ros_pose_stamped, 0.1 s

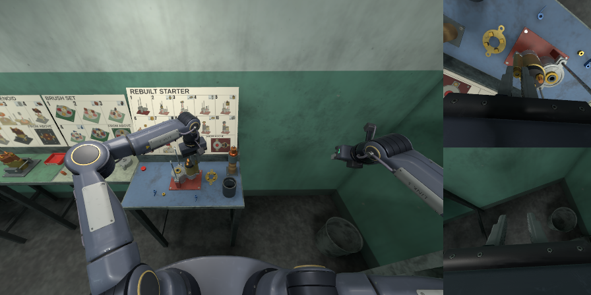R 484 -474 257, 56 -15 -82, -25 -97 0, 33. L 550 123 160, 0 0 -100, -45 89 0, 12. Base. Head 0 45. Camera 55 -1 749, 71 0 -71, 0 -100 0
right_pose: {position: {x: 0.4836, y: -0.4743, z: 0.2572}, orientation: {x: 0.945, y: -0.122, z: 0.300, w: 0.038}}
right_gripper: {position: 0.0335}
left_pose: {position: {x: 0.5495, y: 0.1228, z: 0.1596}, orientation: {x: -0.232, y: 0.973, z: -0.002, w: 0.001}}
left_gripper: {position: 0.0121}
base: {forward: 0.0000, left: 0.0000, turn_left: 0.000}
head: {pan: 0.002, tilt: 0.786}

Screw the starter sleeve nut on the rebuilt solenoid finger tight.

right_pose: {position: {x: 0.4833, y: -0.4745, z: 0.2572}, orientation: {x: 0.945, y: -0.122, z: 0.301, w: 0.038}}
left_pose: {position: {x: 0.5486, y: 0.1229, z: 0.1591}, orientation: {x: 0.010, y: 1.000, z: -0.002, w: 0.000}}
left_gripper: {position: 0.0001}
base: {forward: 0.0001, left: -0.0001, turn_left: 0.000}
